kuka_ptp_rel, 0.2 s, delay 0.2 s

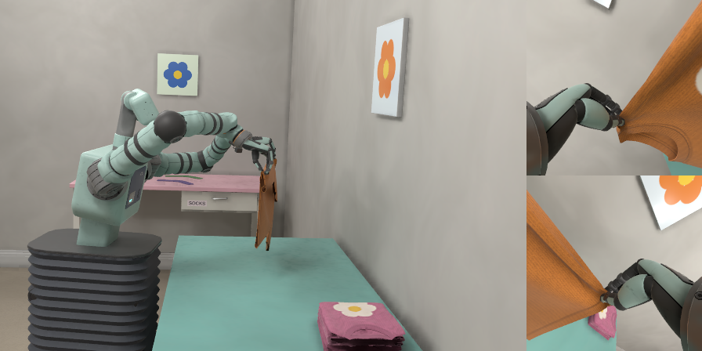R joints 132 58 -93 103 -137 94 -134, 580 -114 393, 26 -18 -95, 96 -1 26, 0, tips 16 28 105, 18 42 105, 3 38 105. L joints 70 69 -24 118 70 -118 85, 581 315 393, 47 35 -81, -84 -8 -53, 0, tips 12 -34 105, 18 -45 105, 4 -38 105. Torso joints 193. Base. Camera 671 -2043 656, -5 99 -14, 100 6 4

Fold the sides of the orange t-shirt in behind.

R: PTP_REL {A1 -0.04, A2 0.10, A3 0.01, A4 0.05, A5 0.00, A6 -0.05, A7 0.00}
L: PTP_REL {A1 0.10, A2 -0.09, A3 -0.08, A4 -0.01, A5 0.02, A6 -0.14, A7 0.07}
SET_base({forward 2.8, left -6.6, turn_left 2.35})
